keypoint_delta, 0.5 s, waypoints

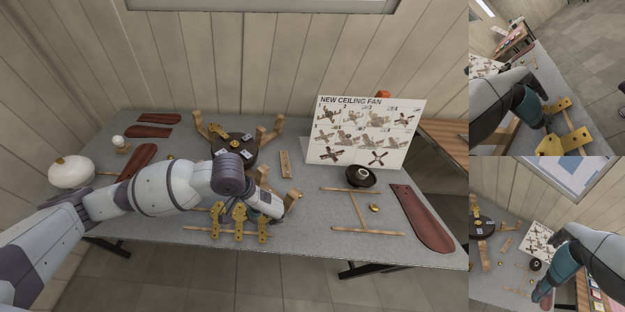R 391 103 218, 0 100 0, 16 0 99, 119, tips 21 -14 152, 30 130 154, 6 130 155. L 97 561 210, 0 100 0, -100 0 8, 19, tips 21 -31 153, 23 -86 154, 9 -54 93. Base. Camera 613, 0 75 67, 100 0 0

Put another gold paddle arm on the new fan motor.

R500500500 L500528500496499503505500503t500501500i500499500m500500500
